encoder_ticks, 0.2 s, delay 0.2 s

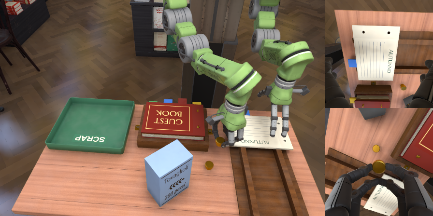R joints -26 22 44 44 124 142 -60, 559 35 972, 0 0 -100, -86 -51 1, 23, tips 18 -19 146, 18 20 146, -18 4 140, -18 -5 141. L joints 1 -32 83 66 68 -157 -111, 436 205 978, 0 0 -100, 100 4 0, 126, tips 18 100 127, 18 -102 129, -18 -102 129, -18 102 129. Torso joints 760. Base. Camera 1090 -114 1609, -71 -9 -69, -12 99 0
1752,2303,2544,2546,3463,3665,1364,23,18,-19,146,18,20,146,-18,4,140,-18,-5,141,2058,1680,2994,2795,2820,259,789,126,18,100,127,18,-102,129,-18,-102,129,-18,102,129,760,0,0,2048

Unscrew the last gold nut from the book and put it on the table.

1741,2455,2328,2556,3546,3551,1761,8,18,17,125,19,-29,112,-18,-24,119,-18,25,119,2059,1679,2995,2795,2821,258,789,126,18,102,127,18,-103,128,-18,-103,128,-18,103,128,760,0,0,2048
